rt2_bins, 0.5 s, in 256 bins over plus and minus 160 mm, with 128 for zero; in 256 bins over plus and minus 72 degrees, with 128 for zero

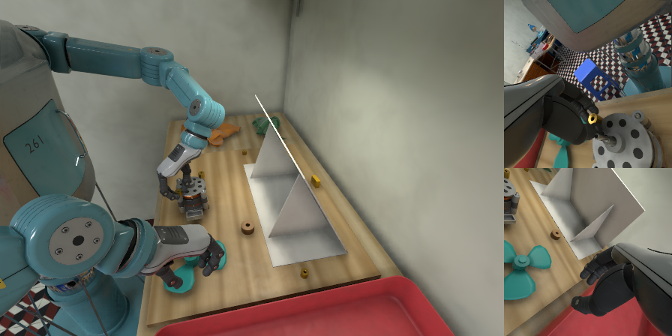R 429 -308 166, 0 0 -100, 92 39 0, 32, tips 15 23 124, 24 70 125, 6 70 126. L 390 -34 112, 0 0 -100, 84 55 1, 13, tips 16 -31 124, 25 -60 126, 6 -58 125. Base. Camera 482 -544 547, 16 79 -60, 98 -20 1

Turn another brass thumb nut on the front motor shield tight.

0 128 128 128 128 128 128 171 128 128 128 128 128 128 128 128 128 128 128 128 127 127 211 205 128 128 128 128 125 128 128 125 128 128 128 128
